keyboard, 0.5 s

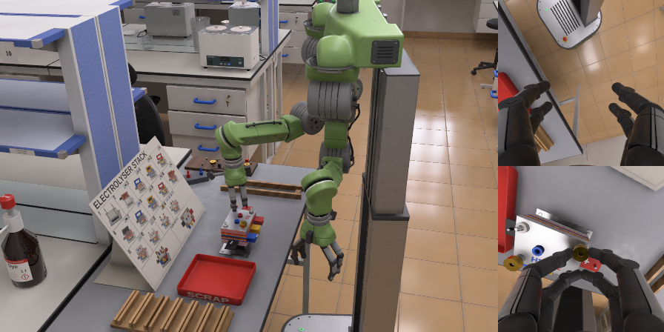R -68 955 1505, 7 100 1, -14 0 99, 18, tips 18 -17 147, 18 17 146, -18 6 142, -18 -6 142. L 154 946 1161, 0 100 0, 79 0 -62, 93, tips 18 54 147, 18 -54 147, -18 -55 146, -18 55 147. Base. Camera 1076, -2 48 88, 100 4 0

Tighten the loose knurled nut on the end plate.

R> a1 q1 x14 thumb 0 -15 6 index 1 19 8 middle 0 9 4 ring 0 -8 4
